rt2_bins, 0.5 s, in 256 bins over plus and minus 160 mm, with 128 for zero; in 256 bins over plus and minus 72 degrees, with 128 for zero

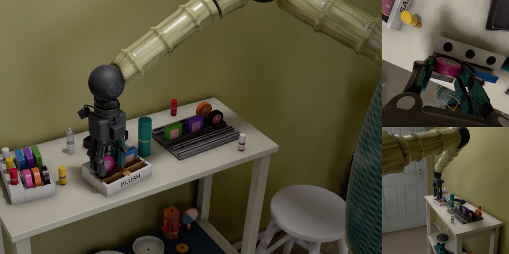R 774 165 72, 0 0 -100, -25 -97 0, 53. Base. Camera -5 1143 953, 41 -75 -52, -85 -52 6

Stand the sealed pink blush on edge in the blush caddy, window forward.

0 128 128 116 128 128 128 141 128 128 128
